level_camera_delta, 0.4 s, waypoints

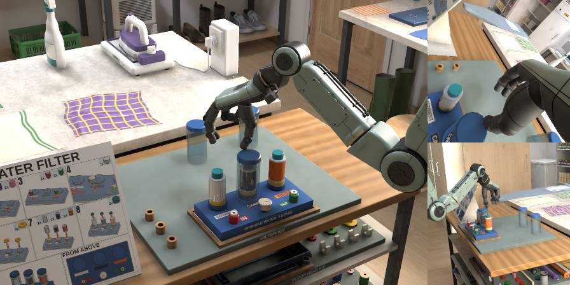R 44 735 1315, -4 100 2, -93 -5 37, 59, tips 24 19 148, 31 97 150, 8 97 150, -13 48 80. Base. Camera 927, 0 49 87, 100 0 0

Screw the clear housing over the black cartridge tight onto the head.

R522505484500493500502t493497501i500501500m500500500r500500500 B500500500
